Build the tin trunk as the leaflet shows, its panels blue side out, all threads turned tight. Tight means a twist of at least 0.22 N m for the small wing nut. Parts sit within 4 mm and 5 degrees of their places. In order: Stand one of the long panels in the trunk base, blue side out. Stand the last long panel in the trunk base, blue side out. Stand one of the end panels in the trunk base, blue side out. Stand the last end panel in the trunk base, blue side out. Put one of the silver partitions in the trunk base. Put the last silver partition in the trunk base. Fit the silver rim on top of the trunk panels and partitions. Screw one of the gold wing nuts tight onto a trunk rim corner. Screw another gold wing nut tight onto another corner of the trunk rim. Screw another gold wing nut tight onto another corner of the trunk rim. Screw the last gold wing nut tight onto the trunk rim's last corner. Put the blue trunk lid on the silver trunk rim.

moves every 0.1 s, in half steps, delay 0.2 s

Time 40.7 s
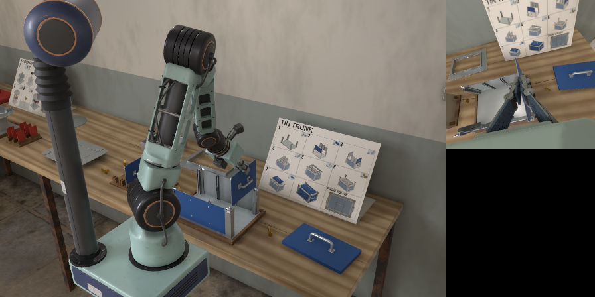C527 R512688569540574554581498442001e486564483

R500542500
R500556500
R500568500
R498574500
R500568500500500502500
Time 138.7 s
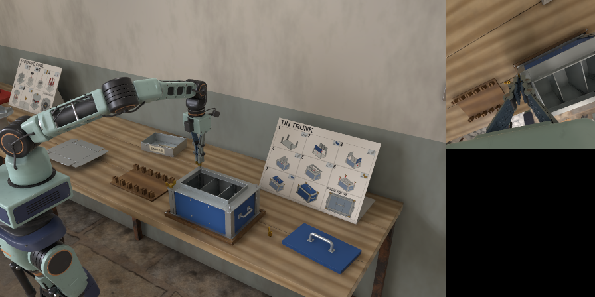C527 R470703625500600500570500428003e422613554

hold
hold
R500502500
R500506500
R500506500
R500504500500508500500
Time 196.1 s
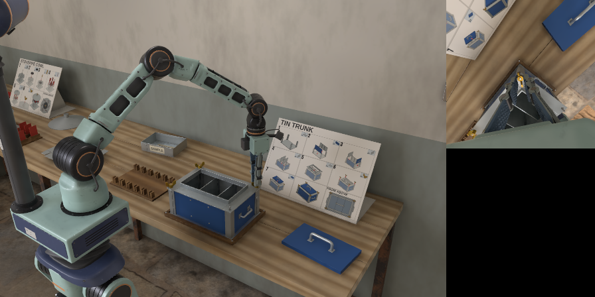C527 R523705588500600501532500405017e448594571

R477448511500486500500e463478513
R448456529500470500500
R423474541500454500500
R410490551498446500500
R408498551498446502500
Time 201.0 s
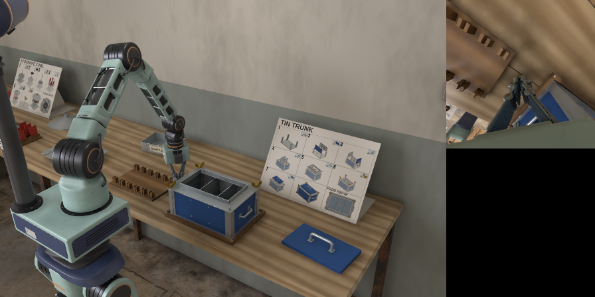C527 R447735628500600500596500528003e418593589

R502404500
R502396500
R502394498498496500500
R509402489498478500500
R517412475498458500500
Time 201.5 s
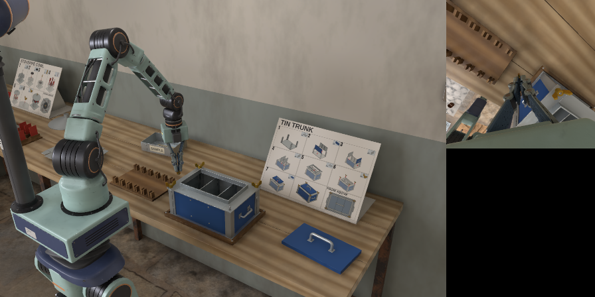C527 R447708628500600501596500530003e411578576

R527440462498434500500
R534470451498414500500
R537490446498404500500
R537498446498406500500
R537500448498406500500
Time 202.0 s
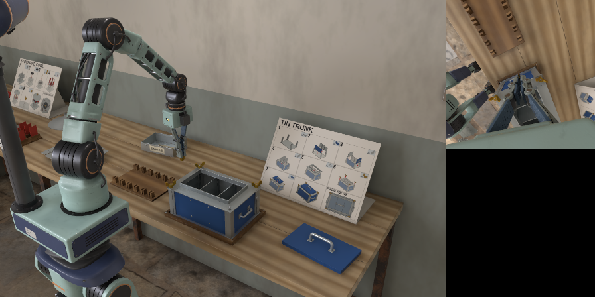C527 R455694617500600500557500582003e415569562

R535500449498404500500
R537500446498402500500
R537500446498404500500
R537500446498404502500
R535502447498406502500
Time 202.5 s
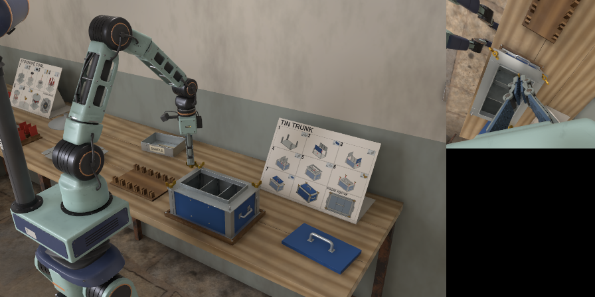C527 R465694602500600500469500595003e422567552

R535500447500404500500
R535500447500404500500
R535500447498404500500
R537500446498402500500
R537500446500404500500
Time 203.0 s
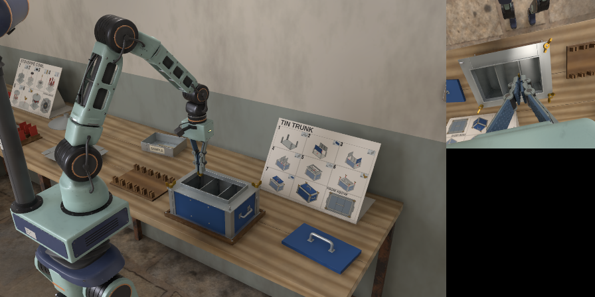C527 R475694588500600500406500534003e428566543

R535500447500404500500
R535500449500404498500
R537500446498402498500
R535500447498404500500
R537500446498402500500
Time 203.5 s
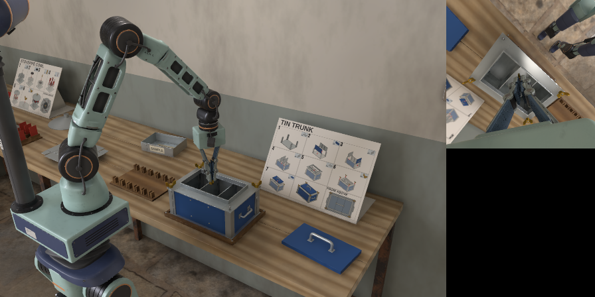C527 R485694573500600500416500446003e434566533

R537500446500404500500
R535500447500404500500
R535502447500406500500
R534504451498410500500
R525516464500434500500
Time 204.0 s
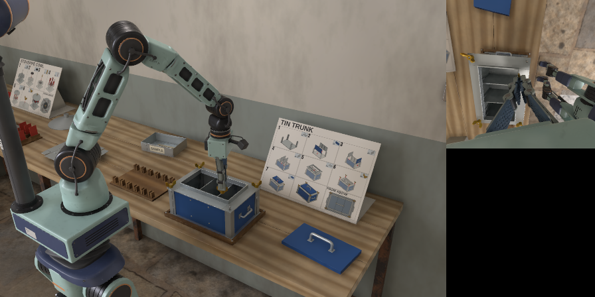C527 R495695558500600500492500400003e439568522

R515526478500458498500
R507520491500480498500
R501508496500492500500
R500504498
hold
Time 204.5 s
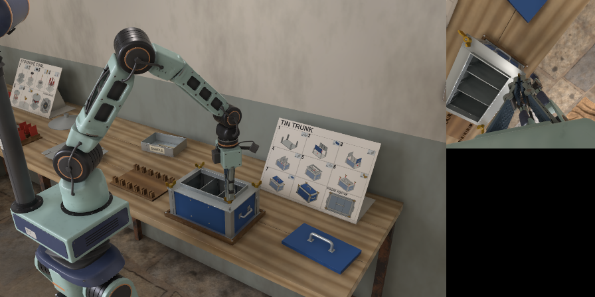C527 R499699552500600500528500404003e444571517

hold
hold
hold
R500506500
R500514502
R500514502500498500500
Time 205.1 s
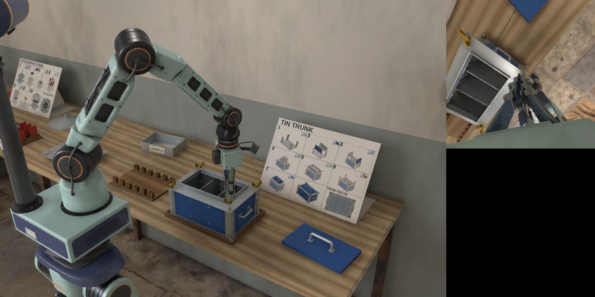C527 R499700552500600500528501404003e445571517

R500510500
R500508500
R500508500
R500510500
R498510500
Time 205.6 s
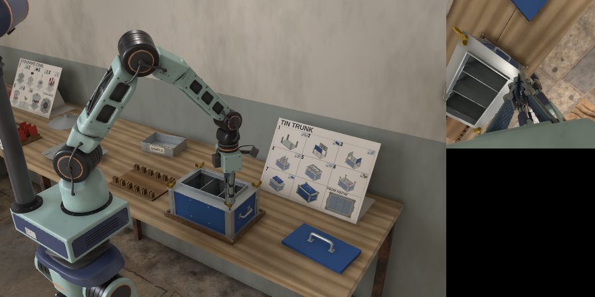C527 R500703553500600500529500404003e446573517

hold
hold
hold
R500504500
R500506500
R500506500
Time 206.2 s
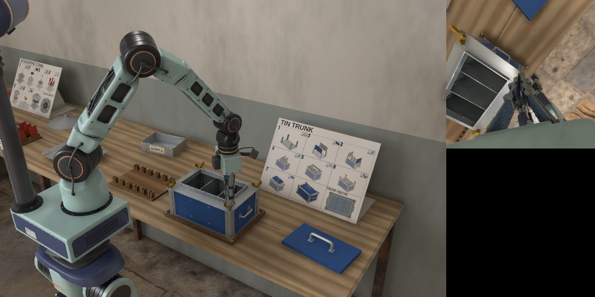C527 R499704553500600500529500404003e447573517

R500504500500508500500
R500502500500546500500
R498502500500588500500
R498502500500606500500
R498502500500608500500
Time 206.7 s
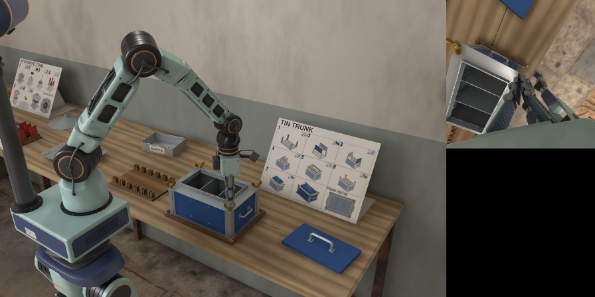C527 R499705552500600501495501400003e447573520

R498500500500608500500
R496500501500610500500
R496500501500610500500
R496500501500610500500
R496500501500610502500
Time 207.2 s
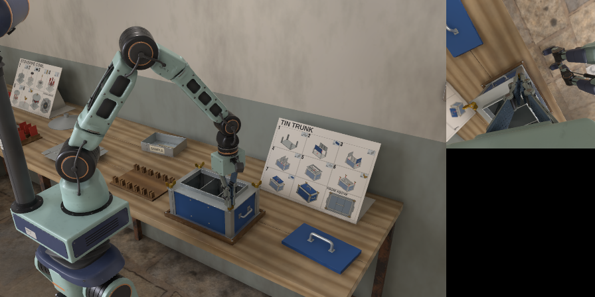C527 R499705552500600501411501454003e444571529

R496500503500608502500
R496500503500608500500
R496500503500610500500
R498500502500610500500
R498500502502608500500
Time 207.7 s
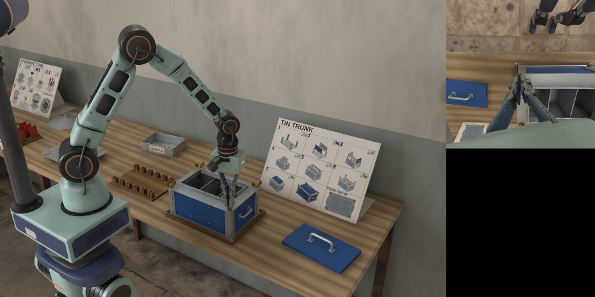C527 R499705553500600500416500554003e441571537

R498500502502608500500
R498498502500610500500
R498498502500610498500
R500498502500608498500
R500498500500608498500
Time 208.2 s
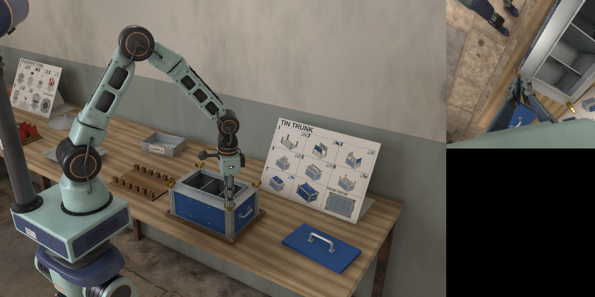C527 R499705553500600500503500600003e439572545

R500498500500608498500
R500498500500610498500
R500498500500608498500
R500498498500610498500e490508528
R500498498498610498500
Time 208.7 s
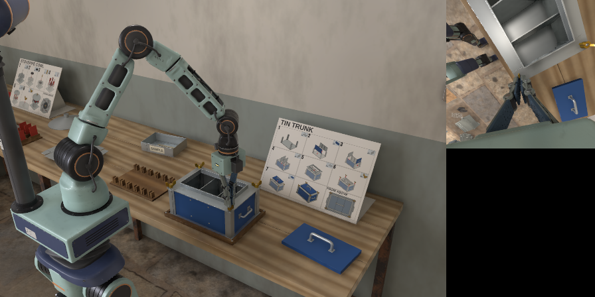C527 R499705553499600501588500548003e437574554

R500498498498610498500
R499498496498610498500
R499498496498610498500
R499498496498610500500
R499498494498610500500
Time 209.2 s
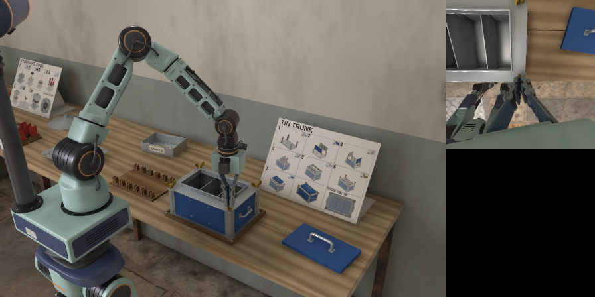C527 R500705553500600501586500448003e434578563

R497498494498602498514
R497498494498562498500
hold
hold
hold
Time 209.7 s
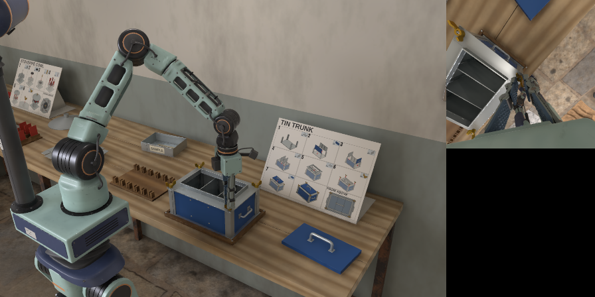C527 R499705552500600500532500405020e432582571

hold
hold
hold
R500484502500486500500
R498472502500466500500
R498480500500436502500
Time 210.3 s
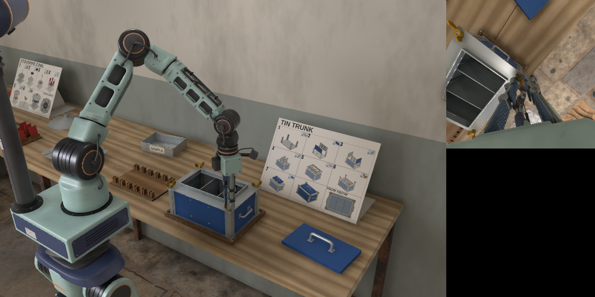C527 R499704553500600500536500407020e432581570

R500494500500410502500
R502500500500400502500
R500500500500398500500
R500500500500398500500
R500500500500396502500
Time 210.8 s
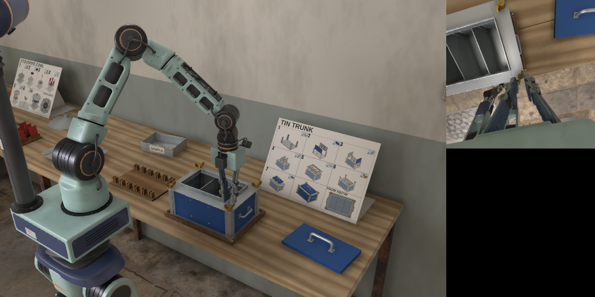C527 R499701553500600500592500461020e432576561

R500500500500398502500
R500500500500398500500
R500500500500398500500
R500500500500398502500
R502500500500398502500
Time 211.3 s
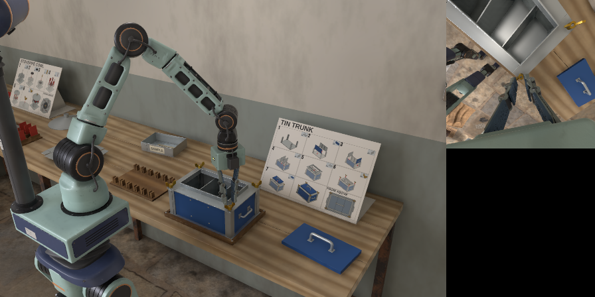C527 R499701553500600500583500556020e435572552

R500500500500398500500
R500500500500400500500
R500500500500398500500
R500500500500398500500
R500500500498398502500
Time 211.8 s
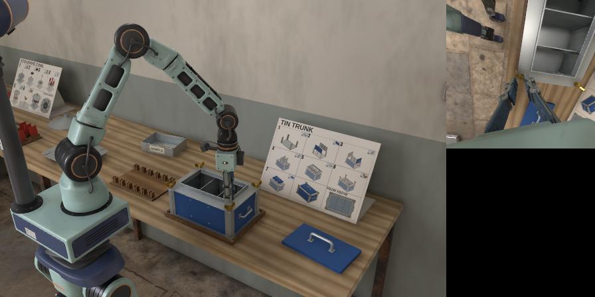C527 R499701553500600500499500600020e437570543

R500500502498396502500
R500500502500398500500
R500500500500400500500
R500500498500398502500
R500500500500396502500
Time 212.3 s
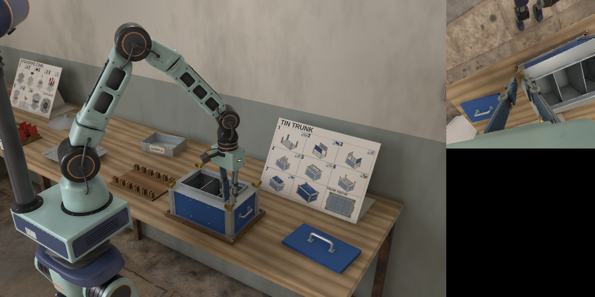C527 R499701553500600500417500556020e439570537

R500500500500396500500
R498500500500400500500
R500500500500398500500
R500500500500396500500
R500500502500396500500
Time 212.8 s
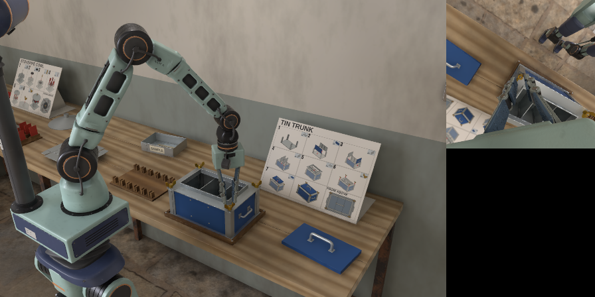C527 R499701553500600500407500462020e441570530

R500500502500398500500
R500500500500398500500
R500500500500398500500
R500502500500402500500
R500514500500426500500
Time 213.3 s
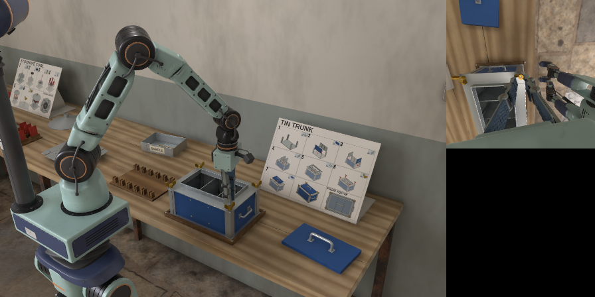C527 R499701553500600500481500402020e443571522

R500524500500452500500
R500520502500468500500
R500510502500476500500
R500504500500488500500
hold
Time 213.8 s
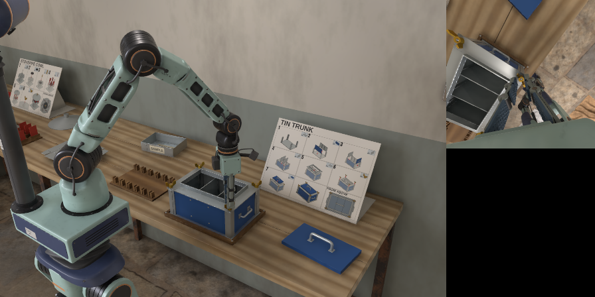C527 R499705553500600500527500404020e447573519

R500500500500500500500
R500498500500500500480
hold
hold
hold
hold
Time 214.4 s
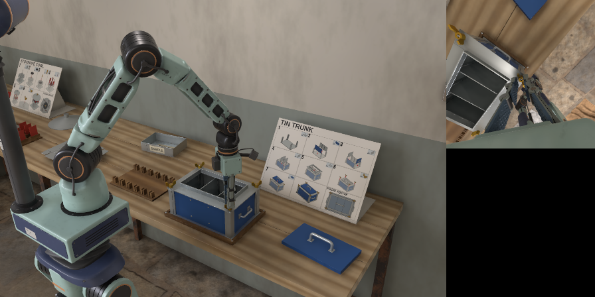C527 R499705553500600500529500404006e447573519

hold
hold
hold
R498500502500546500500
R498500502500592500500
